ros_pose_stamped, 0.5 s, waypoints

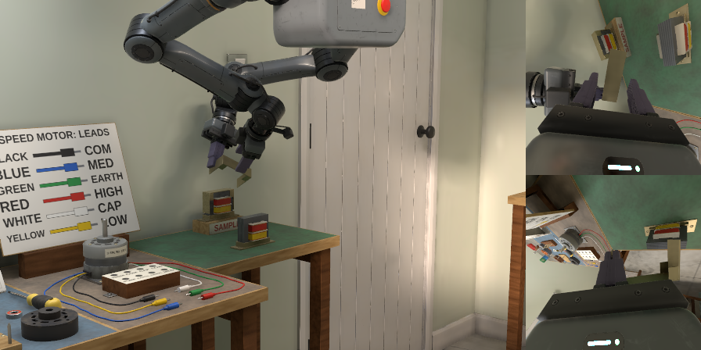R 434 3 227, -21 50 -84, -23 -86 -46, 1. L 355 -30 244, 71 -23 -66, -49 50 -71, 54. Base. Camera -1145 1439 507, 69 -71 -14, -72 -69 0
right_pose: {position: {x: 0.4338, y: 0.0031, z: 0.2266}, orientation: {x: -0.955, y: 0.085, z: 0.134, w: 0.251}}
right_gripper: {position: 0.0014}
left_pose: {position: {x: 0.3545, y: -0.0303, z: 0.2437}, orientation: {x: -0.407, y: 0.815, z: -0.288, w: 0.294}}
left_gripper: {position: 0.0535}
base: {forward: 0.0000, left: 0.0000, turn_left: 0.000}

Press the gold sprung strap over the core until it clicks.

right_pose: {position: {x: 0.4331, y: 0.0028, z: 0.2269}, orientation: {x: -0.956, y: 0.084, z: 0.130, w: 0.250}}
right_gripper: {position: 0.0000}
left_pose: {position: {x: 0.3768, y: -0.0378, z: 0.2214}, orientation: {x: -0.407, y: 0.816, z: -0.288, w: 0.293}}
base: {forward: -0.0002, left: 0.0005, turn_left: 0.000}
